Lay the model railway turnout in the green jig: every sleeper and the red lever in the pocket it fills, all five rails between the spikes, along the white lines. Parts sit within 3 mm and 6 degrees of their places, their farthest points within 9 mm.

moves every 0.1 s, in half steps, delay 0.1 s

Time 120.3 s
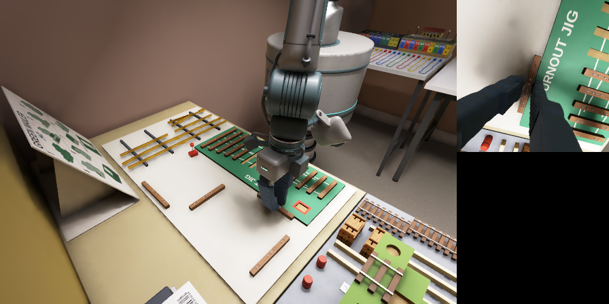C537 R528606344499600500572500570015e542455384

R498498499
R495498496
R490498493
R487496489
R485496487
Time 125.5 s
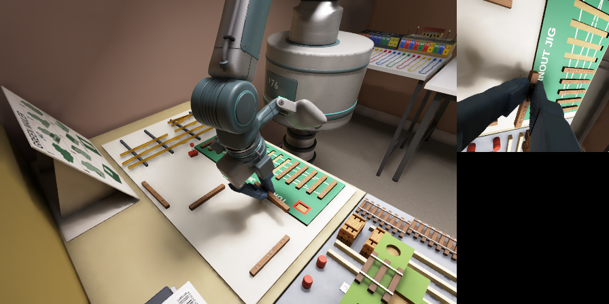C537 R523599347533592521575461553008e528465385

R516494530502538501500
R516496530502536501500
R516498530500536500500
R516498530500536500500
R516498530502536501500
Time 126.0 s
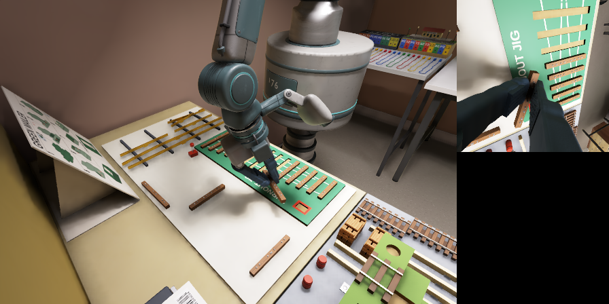C537 R527598354538592510589461525008e526457390

R514496529502536501500
R516498530502538501500
R516498530500538500500
R516498530500536500500
R516496530500536500500
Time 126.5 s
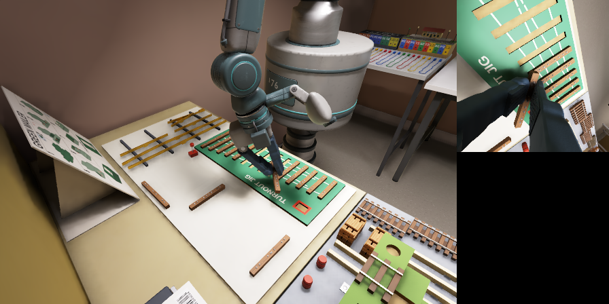C537 R531598362538592498592462494008e525451394

R516496528502536501500
R516498528502536501500
R514498528500536500500
R516498530500536500500
R516498530500536500500
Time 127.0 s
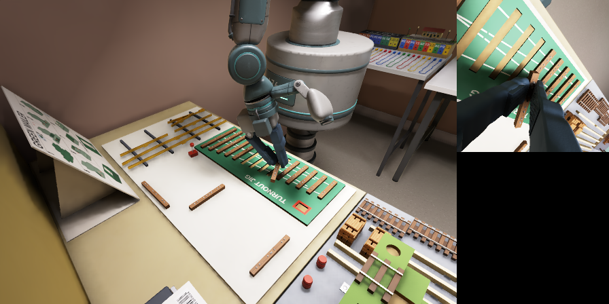C537 R534598369535593487585463463008e525447398

R514498529502538501500
R514500529502538501500
R514502528501534498500
R512504523500530500500
R509508518500524500500
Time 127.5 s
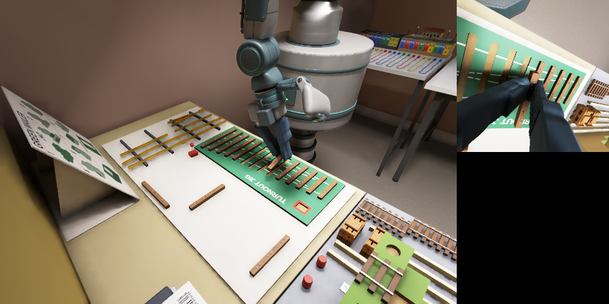C537 R538599376530593478569463438008e525444400

R508512515500516500500
R503508509500508500500
hold
hold
hold
R504510501504500499500
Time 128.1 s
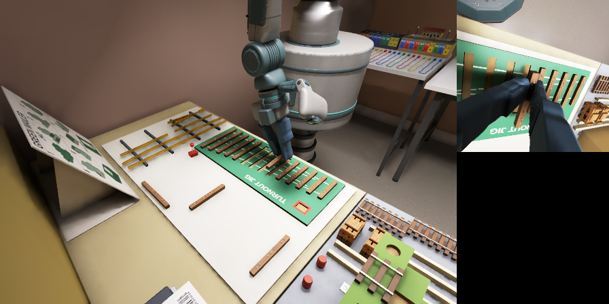C537 R539601379527593476563464431008e525446399

R506522502509502499500
R505524504
R503516503
R501508504
R499504504
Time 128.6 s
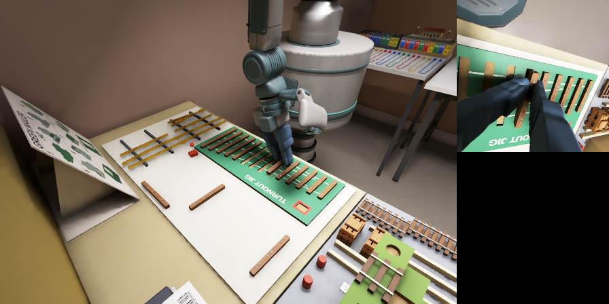C537 R540605379527594479562466429008e524449396

hold
R499502502
hold
R499500502
hold
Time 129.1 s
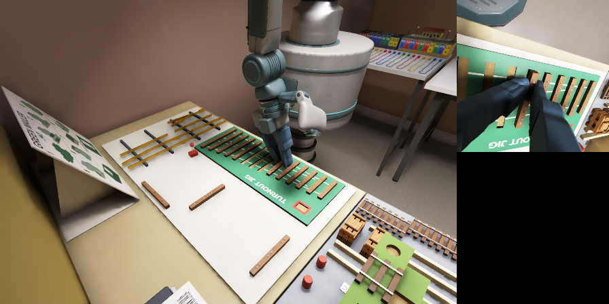C537 R540606379528594479562466429008e524451396

hold
R499498502500500500505
hold
hold
hold
